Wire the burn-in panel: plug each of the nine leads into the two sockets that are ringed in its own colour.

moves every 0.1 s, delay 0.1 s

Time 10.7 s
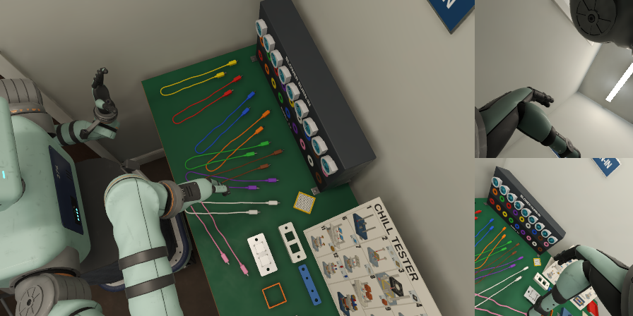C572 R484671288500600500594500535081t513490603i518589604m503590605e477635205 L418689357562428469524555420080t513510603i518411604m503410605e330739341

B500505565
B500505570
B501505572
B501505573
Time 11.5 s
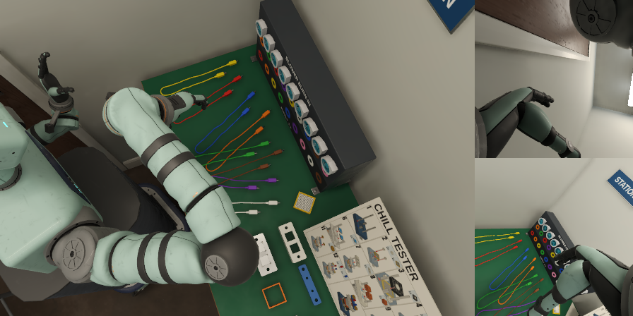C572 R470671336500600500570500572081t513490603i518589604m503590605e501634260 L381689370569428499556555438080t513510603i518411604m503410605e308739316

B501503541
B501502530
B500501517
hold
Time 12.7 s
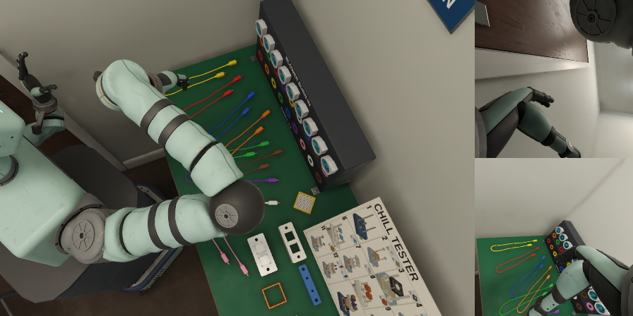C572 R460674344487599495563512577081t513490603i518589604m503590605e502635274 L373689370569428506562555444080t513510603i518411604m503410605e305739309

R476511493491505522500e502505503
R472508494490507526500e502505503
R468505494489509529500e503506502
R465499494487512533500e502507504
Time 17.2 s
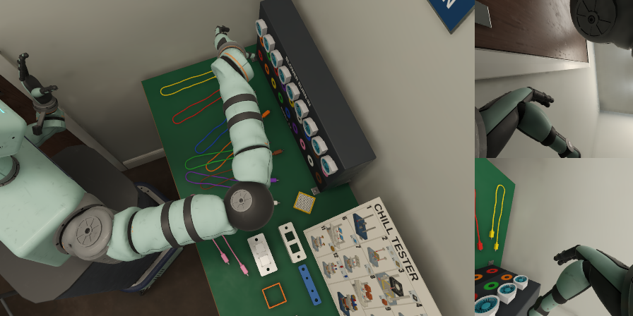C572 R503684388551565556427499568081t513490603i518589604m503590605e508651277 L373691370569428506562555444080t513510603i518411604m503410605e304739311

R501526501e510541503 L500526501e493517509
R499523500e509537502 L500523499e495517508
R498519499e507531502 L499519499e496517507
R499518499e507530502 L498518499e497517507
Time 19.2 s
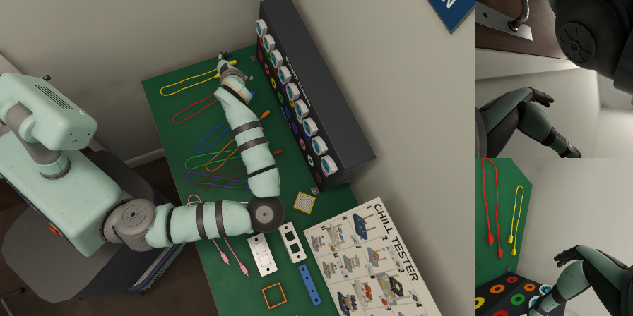C572 R503709388551565556427499568080t513490603i516589604m503575605e518693280 L373717370569428506562555444080t513510603i518411604m503410605e296759321

Ri498500500m502482467
hold
hold
hold
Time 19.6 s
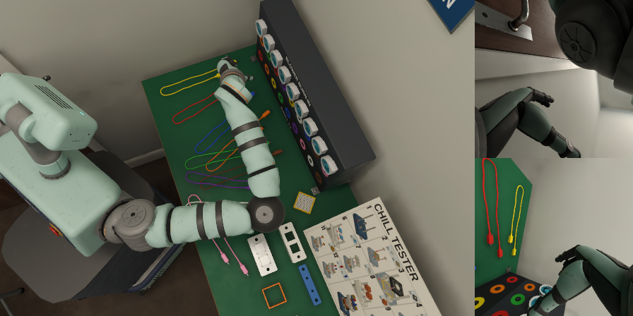C572 R503709388551565556427499568061t513489603i513589604m505537564e518693280 L373717370569428506562555444080t513510603i518411604m503410605e296759321

R500504500t500505501i500495501
R502510502t500509500i499490498
R505517504499500501500t500512496i500489496
R507524506498500501500t500513489i500488489
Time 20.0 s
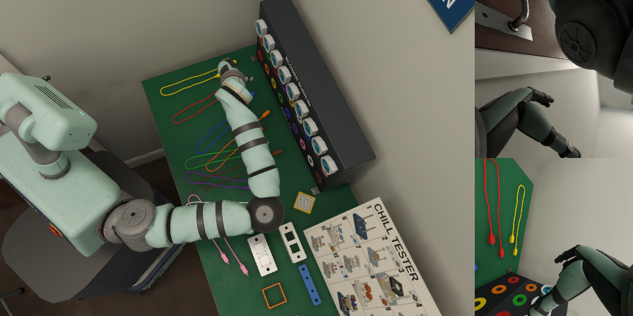C572 R504712389551565556427499568054t513494604i513584605m505536563e518695281 L373717370569428506562555444080t513510603i518411604m503410605e296759321

R511532508497499502500t500512487i500489488
R515537511497499503500t500510490i500490491
R517539513496500503500t501511495i501490496
R517540513496500503500t501510498i501491499
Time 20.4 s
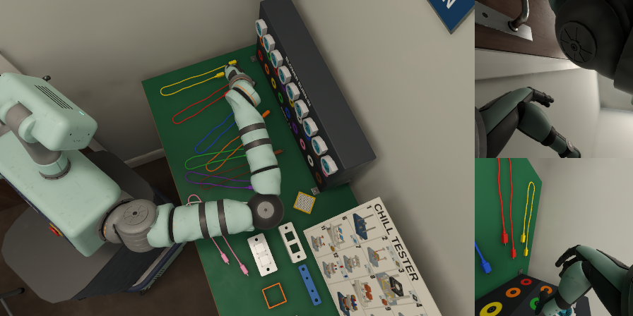C572 R509726392548569554426499567031t513509593i513568592m505536563e519702284 L373717370569428506562555444080t513510603i518411604m503410605e296759321

R512541510496499503500t501506499i501495500
R507542505496499502500i500496500
R503537502497500501500
R500529500499500501500i500498500
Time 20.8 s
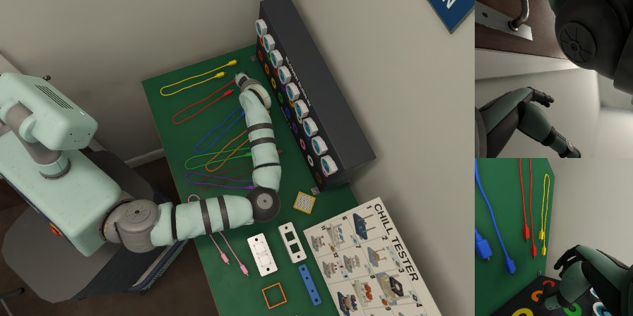C572 R515748397544575549425500567018t514518591i514560592m505536563e517713289 L373717370569428506562555444080t513510603i518411604m503410605e296759320

R499520499t500501500
R499513499499500500500t499500500i500498499
R499505499t500506498i501493497m500500498
Rt500501500i500498500m500500499
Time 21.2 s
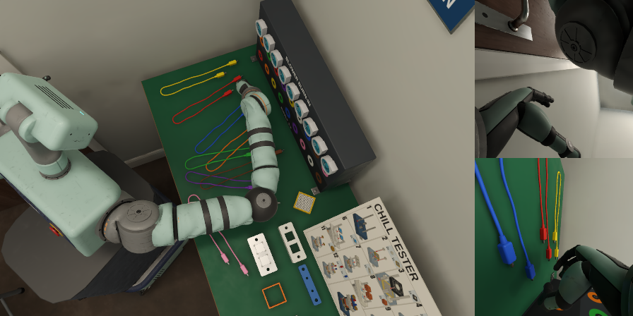C572 R515756397543576548425500566016t514519590i514558592m505536563e517717290 L373717370569428506562555444080t513510603i518411604m503410605e296759320

Rt501506499i501495499m500500498
Rt500499501i499504502m500500501
R500499500
R500503499501501500500i499504501
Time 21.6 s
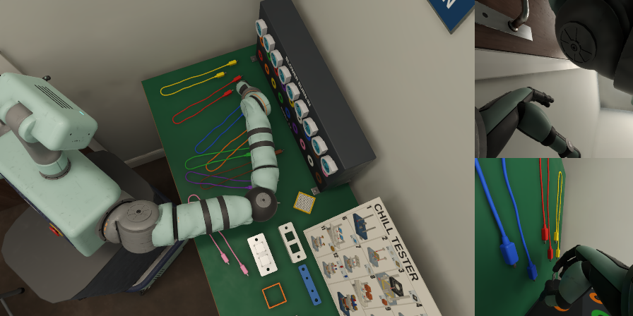C572 R515756397543576548425501567011t514522590i515555591m505536561e517717290 L373717370569428506562555444080t513510603i518411604m503410605e296759320

R499507498
R499513498500501501500
R499517499500502501500
R499515499
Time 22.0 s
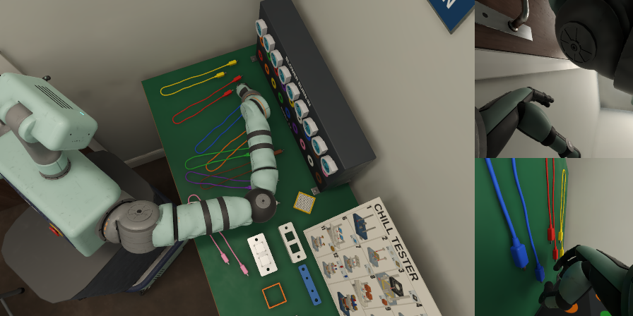C572 R515762397543577547426500568014t514520590i514558592m505536562e517719289 L373717370569428506562555444080t513510603i518411604m503410605e296759321

R499509499
R499504499
hold
hold
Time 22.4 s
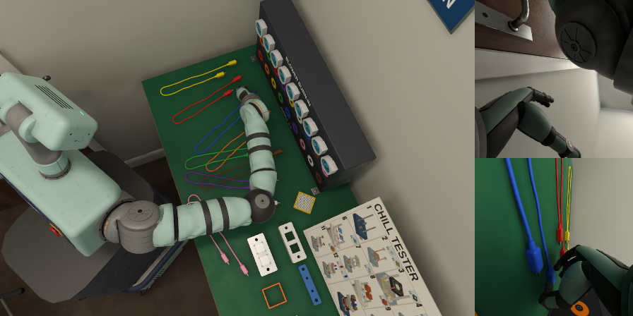C572 R515766397544577547427499568014t514520590i514558592m505536562e516722289 L373717370569428506562555444080t513510603i518411604m503410605e296759321

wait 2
R499499500500500499500
hold
R499500499
R499500499
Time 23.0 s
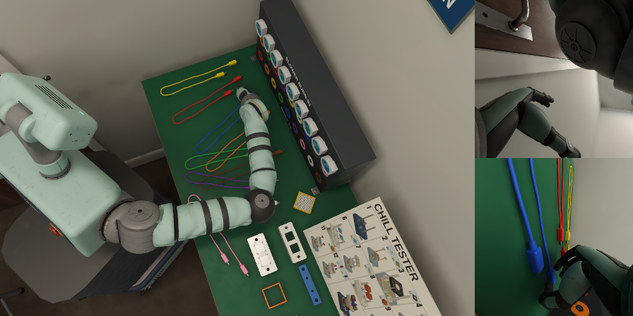C572 R515766397544576547427500568014t514520590i514558592m505536562e516722289 L373717370569428506562555444080t513510603i518411604m503410605e296759321

R499500499
R499500499
R499501500
hold
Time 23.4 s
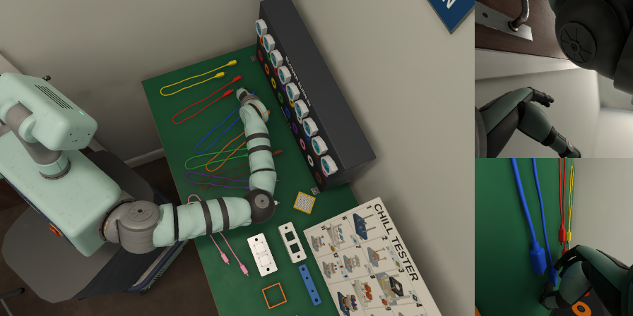C572 R515767397544576547427500568014t514520590i514558592m505536562e516722289 L373717370569428506562555444080t513510603i518411604m503410605e296759321

R499501499
R499502499
R499499500
Ri500501500
hold
Rt501500500
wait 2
R499497499i500500501
R499496498t501503501i500498501
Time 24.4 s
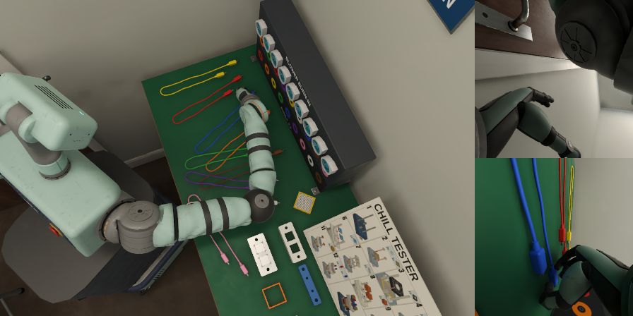C572 R515767397544576547427500568014t514520590i514558591m505536562e516723290 L373717370569428506562555444080t513510603i518411604m503410605e296759321

R500497499500500500500t501505500i501495500
hold
R499498499i501495500
Ri501495500
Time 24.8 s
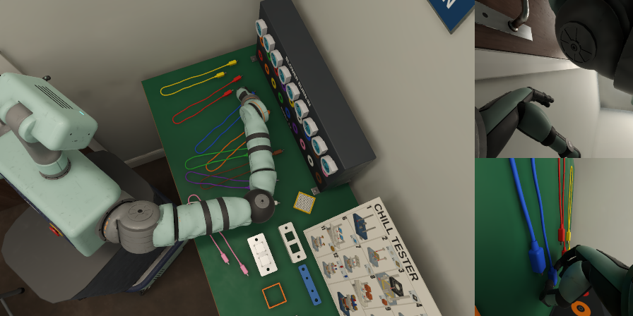C572 R515767397544576547427500568008t515525590i515554592m505536562e516722289 L373717370569428506562555444080t513510603i518411604m503410605e296759321

Ri500495500
Rt499502500i500495500
Rt500503500i500495500
Rt500499500i500499500
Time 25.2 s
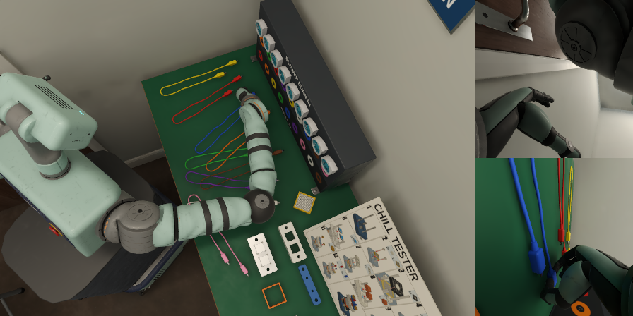C572 R515766397544576547427500568004t515526590i515549592m505536562e516722289 L373717370569428506562555444080t513510603i518411604m503410605e296759321

Rt501507496i502492495m500500499
Rt502516491i504485489m500500497
Rt503522487i505481485
Ri504481485m500500497
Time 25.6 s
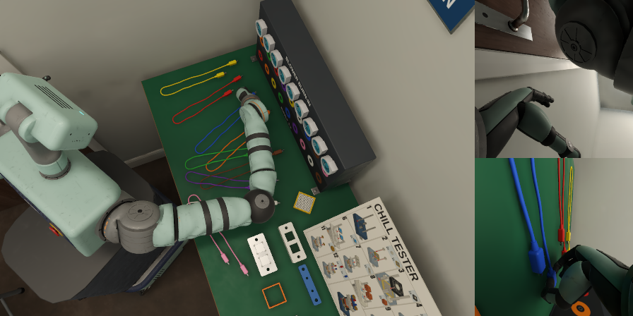C572 R515766396544576547427500568003t515527590i516548592m505536561e516722289 L373717370569428506562555444080t513510603i518411604m503410605e296759321

Rt503523486i505479484m500500497
hold
Rm500500497
hold
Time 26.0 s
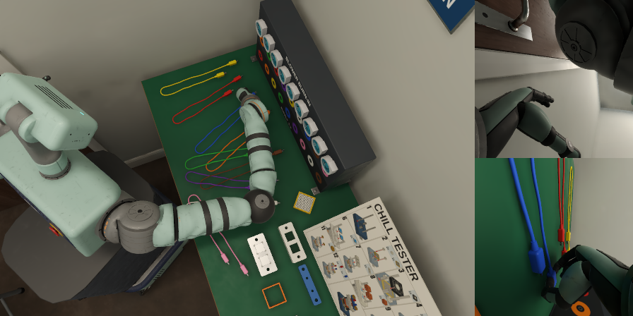C572 R515766396544576547427500568003t515527591i515548592m505536557e516722289 L373717370569428506562555444080t513510603i518411604m503410605e296759321

hold
R499493500m500500498
R500487498
R504480490500504500500
R509477482500508500500m500501498
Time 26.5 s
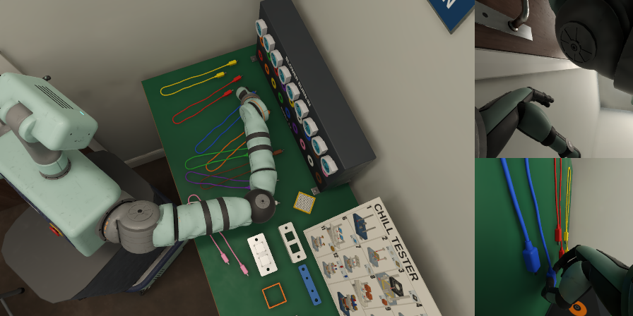C572 R515764396544576547427500568003t515527591i515548592m506537555e516721289 L373717370569428506562555444080t513510603i518411604m503410605e296759321

R514480473500513500500
R519486467500516500500
R521490466499517500500
R522492467499518500500
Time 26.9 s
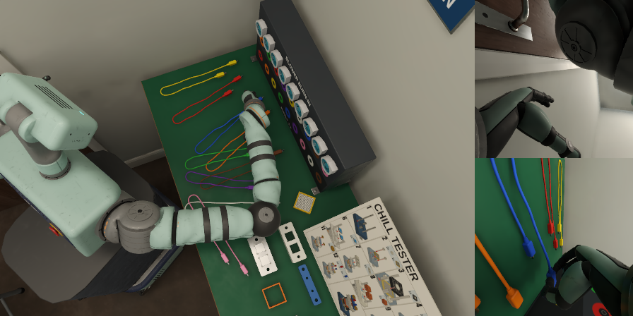C572 R522756385552576538441500581003t515527591i515548592m506537553e519715278 L373717370569428506562555444080t513510603i518411604m503410605e296759320

R523494470500515500500
R523495475500511500500
R518498486500506500500
R512500496
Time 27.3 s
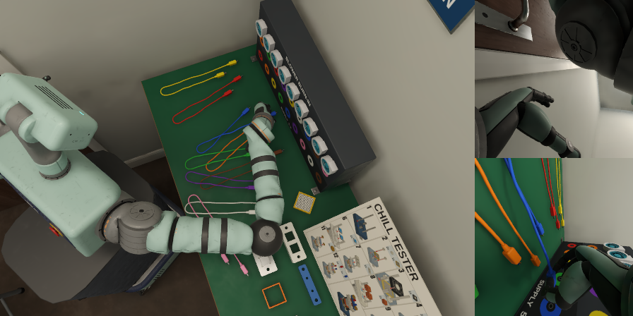C572 R532754371559577525461500592003t515527591i515548592m506537553e519711267 L373717370569428506562555444080t513510603i518411604m503410605e296759321

R506499500
hold
R499498500
hold
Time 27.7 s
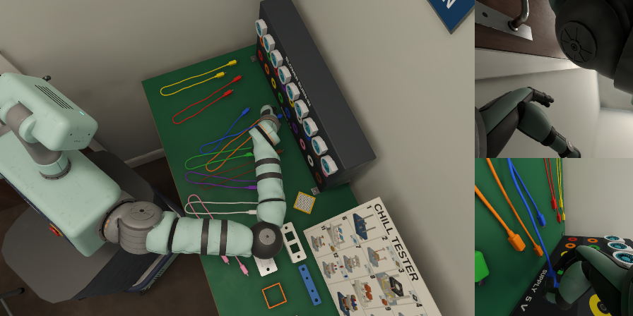C572 R536754370559577524462500593003t515527591i515548592m506537553e519711266 L373717370569428506562555444080t513510603i518411604m503410605e296759321

hold
R501499501
R503499502500501500500
R504498503
R504498503500501501500
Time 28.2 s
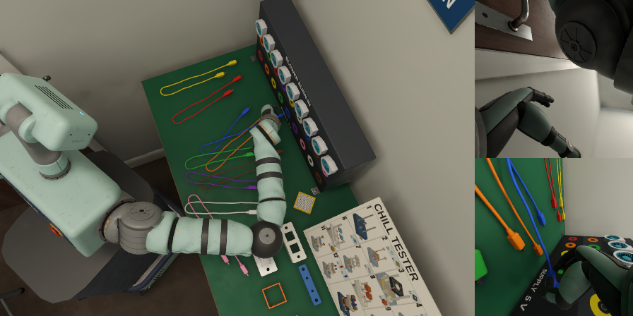C572 R537754371560577524463500593003t515527591i515548592m506537553e519711267 L373717370569428506562555444080t513510603i518411604m503410605e296759321

R504498502
R505498502
R505498502
R507498501
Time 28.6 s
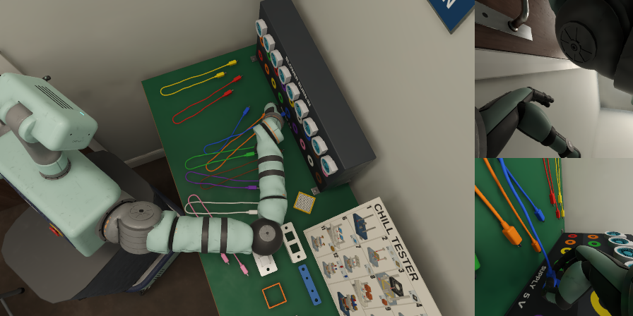C572 R539754372559577523463500593003t515527591i515548592m506537553e519711269 L373717370569428506562555444080t513510603i518411604m503410605e296759321

R509499500
R510500500
R511501500
R511501500
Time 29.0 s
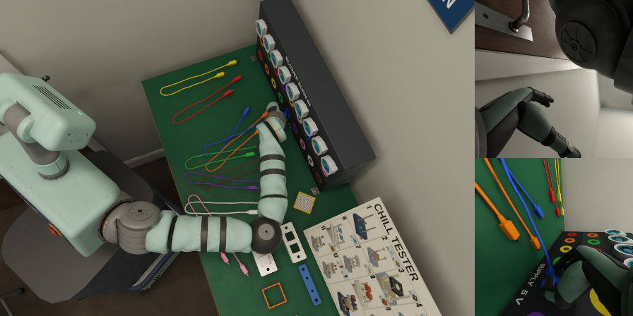C572 R541754373559577524463500593003t517528591i515548592m506537553e519711270 L372717370569428506562555444080t513510603i518411604m503410605e296760321

hold
hold
hold
hold
R502499499t499512494i502488493
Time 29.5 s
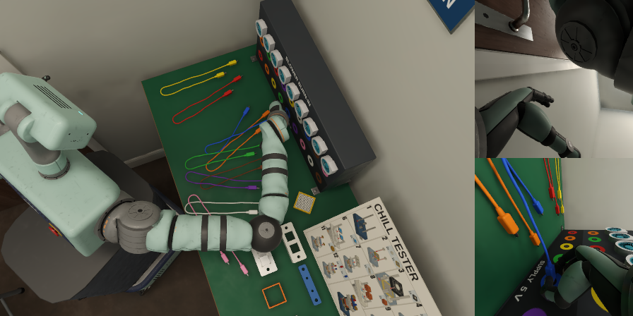C572 R543754374559577524463500593003t518528591i515548592m506537553e519712270 L372717371569428506562555444080t513510603i518411604m503410605e296760321

R500499500t500499500i500499500
R499499500i500501500
Rt500498500i499502500
R499499499t500498500i499503500
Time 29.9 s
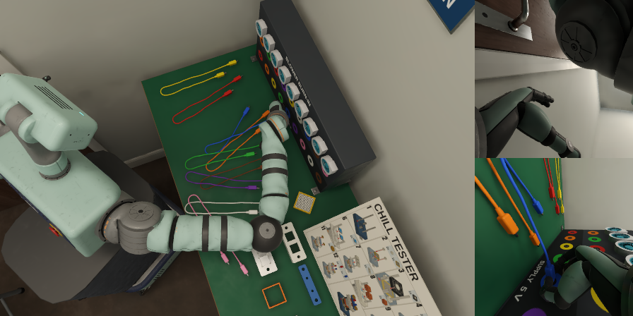C572 R543754374559577523463500593005t518526591i516549593m506537553e519712270 L373717370569428506562555444080t513510603i518411604m503410605e296759321

R497499498t500497500i499503500
R491499495t498493501i499508499m500499504
R486500492t497503500i500496499m500499510
R486502493t497505500
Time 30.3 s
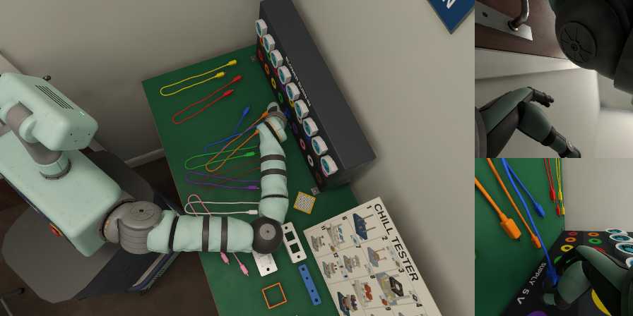C572 R540755372559577523463500593011t517522591i515554592m506537554e519712269 L373717370569428506562555444080t513510603i518411604m503410605e296759321

R488504495t498505500i500495500
R493504497t500503500i501495500
R498501499t500502500i500500499
hold
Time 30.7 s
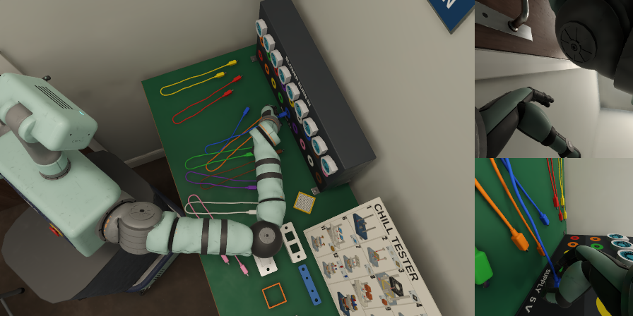C572 R537757371559577523463500593002t515527591i515548592m506536562e519712267 L373717370569428506562555444080t513510603i518411604m503410605e296759321

Rt500503500i500502500
Rt500504499
R499499499t500505500
Rt500505499
R499498500t500504500
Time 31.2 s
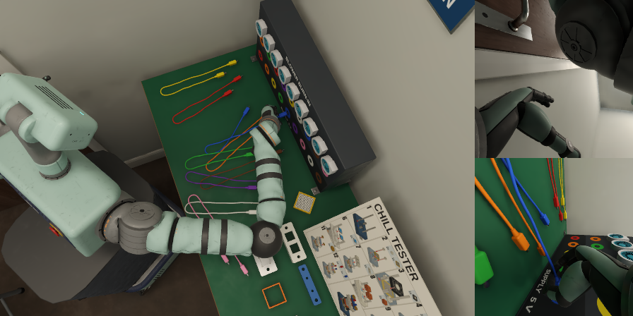C572 R537757371559577523463500593000t515531591i516549592m506536563e519713267 L373717370569428506562555444080t513510603i518411604m503410605e296759321

R501498501t500504500
R503498501t500501499i500497499
R505498501t500507495i501490495m500500498
R506498501t501514489i503484489m500500497
